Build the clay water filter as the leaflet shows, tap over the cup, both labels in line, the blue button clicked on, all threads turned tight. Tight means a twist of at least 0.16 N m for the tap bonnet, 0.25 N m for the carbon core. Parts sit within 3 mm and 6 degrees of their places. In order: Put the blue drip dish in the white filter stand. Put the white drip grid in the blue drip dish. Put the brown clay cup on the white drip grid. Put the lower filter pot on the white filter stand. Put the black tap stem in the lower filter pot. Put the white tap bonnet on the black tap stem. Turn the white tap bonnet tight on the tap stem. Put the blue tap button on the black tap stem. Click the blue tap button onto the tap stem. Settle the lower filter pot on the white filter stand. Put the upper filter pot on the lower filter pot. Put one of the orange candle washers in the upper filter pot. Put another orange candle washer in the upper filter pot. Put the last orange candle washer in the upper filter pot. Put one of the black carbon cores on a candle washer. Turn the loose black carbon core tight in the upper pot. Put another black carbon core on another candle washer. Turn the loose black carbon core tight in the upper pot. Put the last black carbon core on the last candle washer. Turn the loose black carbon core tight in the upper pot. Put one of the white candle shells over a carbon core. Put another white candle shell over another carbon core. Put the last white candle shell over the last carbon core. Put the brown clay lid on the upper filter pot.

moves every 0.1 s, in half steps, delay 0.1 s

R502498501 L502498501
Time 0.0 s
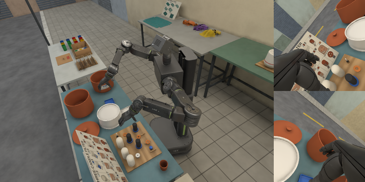C541 R410715509500600500401500488081t513490603i518589604m503590605r489590602l476588586e458660583 L461714418500600500599500512081t513510603i518411604m503410605r489410602l476412586e554678393

hold
L499498502502500501500
L495500504506500501500e493516496
R502500504 L490500505511500502500e488530493
L482502506514500504500e479540492
L473500509517502503500e473540490
L466500517518504504500e462542488
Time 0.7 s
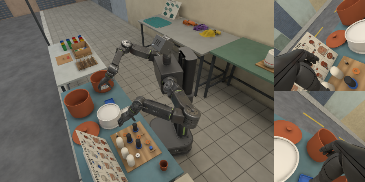C541 R410715509500600500401500488081t513490603i518589604m503590605r489590602l476588586e458660583 L459714419499600506599500512081t513510603i518411604m503410605r489410602l476412586e552682392

L457496523520506503500e449538492
L451492533518510502500
Re499500497 L445486539513514501500e427524497
Re499500497 L441478546509516501500e420512500
Re499500497 L440468547503516502500e417492505
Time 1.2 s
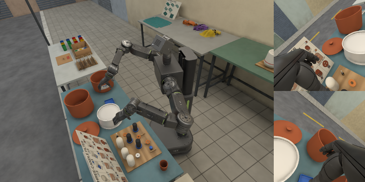C541 R410715509500600500401500488081t513490603i518589604m503590605r489590602l476588586e458660583 L450713424499598519600500507081t513510603i518411604m503410605r489410602l476412586e542689391

L443460547497516501500e418474510
L446452542493514500500e426456513
L452446536487512501500e433440517
L459442524483510501500e446436518
L467440515480506502500e458428521
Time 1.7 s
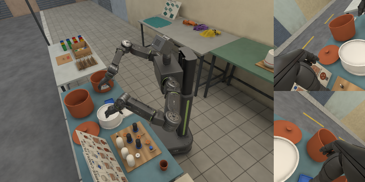C541 R410715509500600500401500488081t513490603i518589604m503590605r489590602l476588586e458660583 L437706432501598518600500496081t513510603i518411604m503410605r489410602l476412586e526684392

L475440506480502502500e467432522
L482444498480498502500e480436521
L489450495483498501500e488444519
L494460494487498501500e493456515
L498472496492498502500e495470511
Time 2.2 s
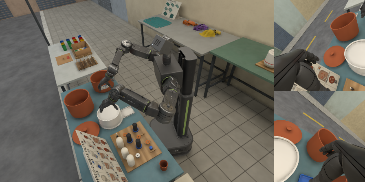C541 R410715509500600500401500488081t513490603i518589604m503590605r489590602l476588586e458660583 L431694433501600504600499493081t513510603i518411604m503410605r489410602l476412586e519670396

L499486497494498501500
hold
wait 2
L502498504
hold
hold
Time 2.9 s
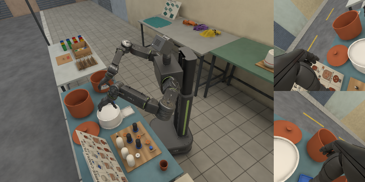C541 R410715509500600500401500488081t513490603i518589604m503590605r489590602l476588586e458660583 L431691432500600500600500495081t513510603i518411604m503410605r489410602l476412586e519667398

hold
L504496505
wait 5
R506498499495502497500
R513500494486508492500
R524502489474514481500e502500508
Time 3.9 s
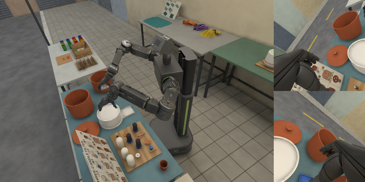C541 R410715509500600500401500488081t513490603i518589604m503590605r489590602l476588586e458660583 L431691432500600500600500495081t513510603i518411604m503410605r489410602l476412586e519666398

R533502481461524471500e504496512
R543496473450532459500e506494518
R553488465436544448500e505496522
R558474456427554436500e508496529
R560458453418566423500e510496532
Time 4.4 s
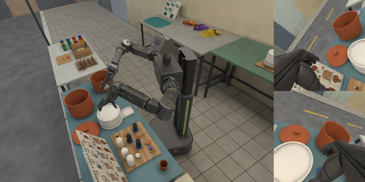C541 R419714502522591464404526506081t513490603i518589604m503590605r489590602l476588586e459659588 L431691432500600500600500495081t513510603i518411604m503410605r489410602l476412586e519666398

R555436450411578409500e511498535
R547414451406590394500e512498541
R530394460403598380500e515498545
R508376472402604366500e516498546
R485368490402608351500e520500548
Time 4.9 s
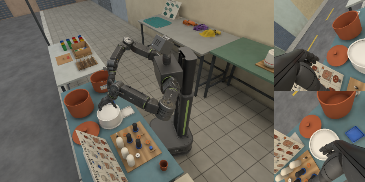C541 R428699490527534410446583516081t513490603i518589604m503590605r489590602l476588586e462658594 L431691432500600500600500495081t513510603i518411604m503410605r489410602l476412586e519666398

R462368512401610337500e520502550
R440376536402608325500e522504552
R421388562398604323500e524506553
R404404589394602326500e525506554
R392426616392604336500
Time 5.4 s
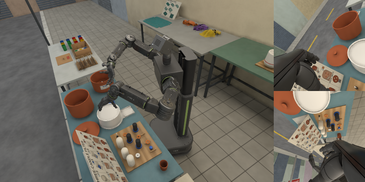C541 R417671492448478418545575451081t513490603i518589604m503590605r489590602l476588586e467657604 L431691432500600500600500495081t513510603i518411604m503410605r489410602l476412586e519666398

R392456640395606347500
R404490657402608359500e532508551
R430524666410606364500e533510549
R459554663421602370500e532512546
R492572656431596377500
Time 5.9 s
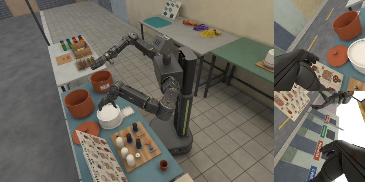C541 R394666526409539486498464407081t513490603i518589604m503590605r489590602l476588586e475658617 L431691432500600500600500495081t513510603i518411604m503410605r489410602l476412586e519667398

R520580645443590384500
R546578635453584393500
R562572619466574403500
R573562602475562416500
R573548583483548428500
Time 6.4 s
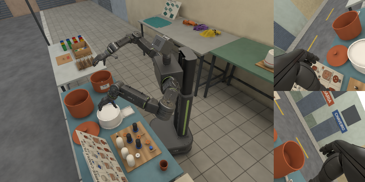C541 R399682552456590503424465445081t513490603i518589604m503590605r489590602l476588586e481660624 L431691432500600500600500495081t513510603i518411604m503410605r489410602l476412586e519667398

R569536564489536441500
R557524545494524454500
R541516528497516467500
R524506515
R512502507500504493500
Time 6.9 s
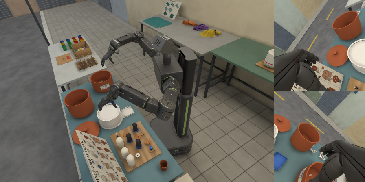C541 R414691565497600500405497469081t513490603i518589604m503590605r489590602l476588586e485662629 L431691432500600500600500495081t513510603i518411604m503410605r489410602l476412586e519667398

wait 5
R502498501
R503498502
hold
hold
hold
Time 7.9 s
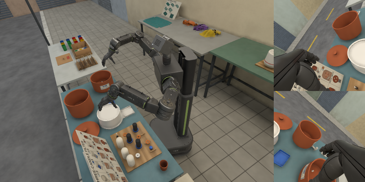C541 R415691566500600500404500471081t513490603i518589604m503590605r489590602l476588586e486662630 L431691432500600500600500495081t513510603i518411604m503410605r489410602l476412586e519667398

hold
Rt500499500i500502500
Rt500494497i500508496m500504498r500502499
Rt500486492i500515491m500512493r500508496l500504497
Rt499483489i500519488m500517489r500512493l499508494
Rt499485489i500517488m500514490r500518487l498515487
Ri500513489m500511491r500513490
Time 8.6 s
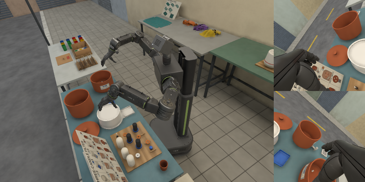C541 R415691566500600500404500471081t512473593i518605596m503605596r489602595l476594581e486662630 L431691432500600500600500495081t513510603i518411604m503410605r489410602l476412586e519667398

Rt500496496i500508492m500506495r500509492l498511488
Ri500505494
Ri500503496
Rt501500499i500502496
hold
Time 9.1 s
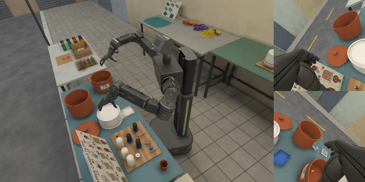C541 R415691566500600500404500471081t512469589i517611592m503611591r489611587l474603572e486662630 L431691432500600500600500495081t513510603i518411604m503410605r489410602l476412586e519667398

R503500499t501501501i500493503m500498501r500499502l501498503
R497526489t500506506i500489507m500493506r500493506l502495505
R491560473500498500500t500511509i500489508m500488509r500488509l502495505
R483592459500496500500t500507507i501500500m501500500r500494505l501498502
R480608452500494500500t500497497i501500500m500499500r500499501
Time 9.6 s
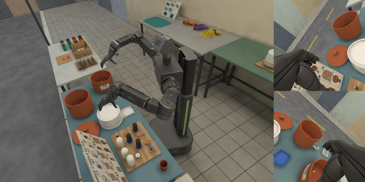C541 R414699563500600500405500470081t513477597i517601596m503602597r489602595l476599577e483663628 L431691432500600500600500495081t513510603i518411604m503410605r489410602l476412586e519667398

R480614450500494500500t500499499i500497503m500496503r500497502l500497503
R481616451500494500500t500499499i500496504m500495504e454522469
R481618451500494500500t500503502i500496503m500495504e451524465
R481618451499494502500t500504503e448528458
R480618450499494502500t500504502i500497501m500499500e446536454
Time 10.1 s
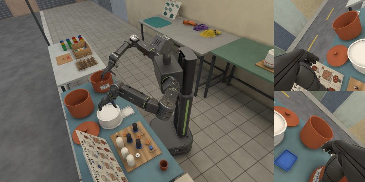C541 R409721553501600501406501467081t513476596i518599599m503600600r489599597l476596580e475667624 L431691432500600500600500495081t513510603i518411604m503410605r489410602l476412586e519666398

R481618448499494502500t500509504i500494503m500497501e447542453
R480616450499494502500t500501500i500500499m500499500e447546448
R480616450t501500500i500501499e450552448
R480616450499496502500t500498499i500503498m500501500e450558440
R480616450499494502500e454560438
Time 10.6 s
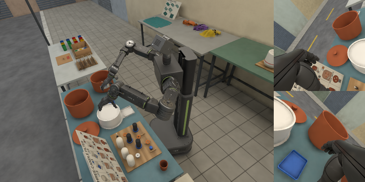C541 R404745543500600501407501463081t513481598i518597599m503598600r489599597l476596580e465676614 L431691432500600500600500495081t513510603i518411604m503410605r489410602l476412586e519666398

R480610452
R482600458499496502500
R489582469
R493564481499498502500
R497538493
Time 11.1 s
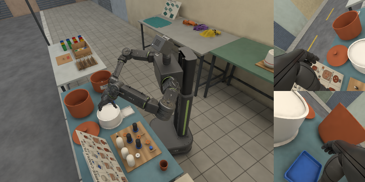C541 R401768533500600500408501460081t513481598i518598599m503599600r489599597l476596580e456690601 L431691432500600500600500495081t513510603i518411604m503410605r489410602l476412586e519667398

hold
R502504501
hold
hold
R502516501
R500532500500502500500
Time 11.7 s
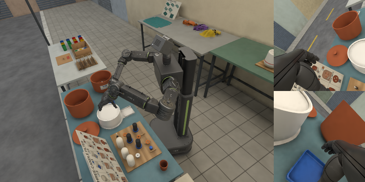C541 R400771533500600500408500460081t513481598i518598599m503599600r489599597l476596580e456692600 L431691432500600500600500495081t513510603i518411604m503410605r489410602l476412586e519667398

R500540500
R502538501
R502530501
R502522501
R502512501
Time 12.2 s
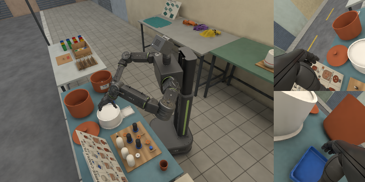C541 R400778533500600500408500460081t513481598i518598599m503599600r489599597l476596580e456697599 L431691432500600500600500495081t513510603i518411604m503410605r489410602l476412586e519667398

hold
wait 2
Rt500502501i500499501m500497502r500498502l500498502
Rt500507505i500494505m500491505r500492505l500493506
Rt500511506i500490506m500488505r500488505l500490507
Ri500489506m500495503r500494503
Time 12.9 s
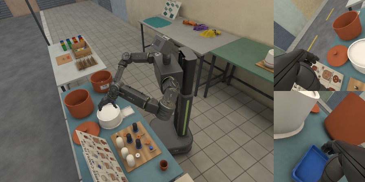C541 R400779533500600500408500461081t513483600i518597600m504596602r489597599l476594582e455698598 L431691432500600500600500495081t513510603i518411604m503410605r489410602l476412586e519667398

Ri500493503m500495501r500495501
Ri500499500m500498500r500494500l500497502
Rt500511503i500496502m500496501
Rt500519504i500492502m500495501r500497501
R505496503t500522504i500492502r500497501e498494496
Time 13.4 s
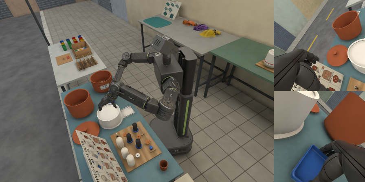C541 R400779533500600500408500461081t513488603i518589604m504588605r489587601l476584588e455698598 L431691432500600500600500495081t513510603i518411604m503410605r489410602l476412586e519667398

R520474503i500492502m500495500r500496501e503480511
R539454505500498500500t499520504r500496501e509468527
R575454509i500491503m500493501e518472547
R603466512498496499500e524480555
R625484512
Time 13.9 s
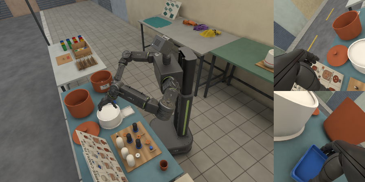C541 R405774533500600500408500460081t513490603i518590604m503589605r489588602l476584588e457694602 L431691432500600500600500495081t513510603i518411604m503410605r489410602l476412586e519666398

R629490505498496499500
R627492485501496498500
R620492462501494498500e497512493
R603492433e477512457
R585492409500494500500e464514426
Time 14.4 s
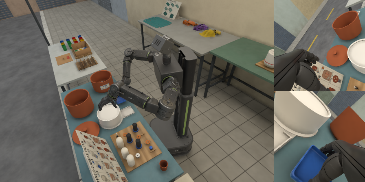C541 R431771532500600500409500458081t513489603i518589604m503588605r489588602l476584588e461695611 L431691432500600500600500495081t513510603i518411604m503410605r489410602l476412586e519666398

R562492390e457516403
R546492380500496500500t498519503m500494500r501496501e459518387
R536492386498496499500e468512386
R529494398498496499500e478516399
R521506426e487516426
